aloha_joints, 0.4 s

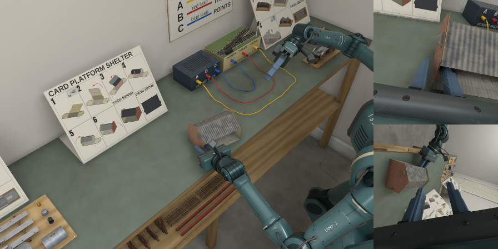R joints 72 54 -53 111 -69 55 -137, 473 -87 1119, 26 86 -44, -27 50 82, 40. L joints 28 32 -28 96 -133 35 -7, 622 158 897, 80 -49 -35, -53 -85 -1, 25. Torso joints 359. Base. Camera 245 936 1894, 34 -61 -71, -88 -47 -2
[0.483, 0.561, -0.491, 1.669, -2.314, 0.619, -0.122, 0.23, 1.263, 0.948, -0.922, 1.935, -1.206, 0.954, -2.389, 0.36, 0.359, 0.000, 0.000, 0.000]

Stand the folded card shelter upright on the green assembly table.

[0.396, 0.649, -0.434, 1.807, -2.307, 0.638, -0.082, 0.32, 1.262, 0.948, -0.922, 1.935, -1.206, 0.954, -2.389, 0.36, 0.359, 0.000, 0.000, 0.000]
